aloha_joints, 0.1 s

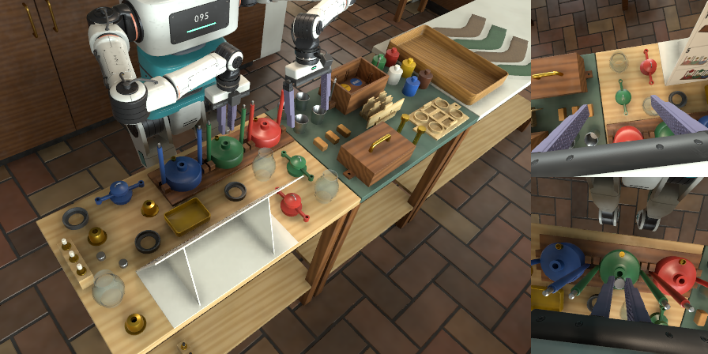R joints 89 21 -89 119 -91 91 -81, 326 -31 128, 1 0 -100, 2 100 0, 22. L joints 104 37 -91 105 -91 89 -111, 495 140 229, 26 0 -97, 0 -100 0, 128. Torso joints 376. Base. Camera 1107 -633 1059, -45 47 -76, 63 77 10
[1.823, 0.643, -1.593, 1.836, -1.585, 1.549, -1.946, 1.00, 1.553, 0.361, -1.561, 2.075, -1.591, 1.580, -1.407, 0.17, 0.376, 0.000, 0.000, 0.000]

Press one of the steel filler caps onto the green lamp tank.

[1.822, 0.643, -1.593, 1.835, -1.586, 1.548, -1.947, 1.00, 1.552, 0.332, -1.558, 2.175, -1.581, 1.588, -1.297, 0.09, 0.376, 0.000, 0.000, 0.000]
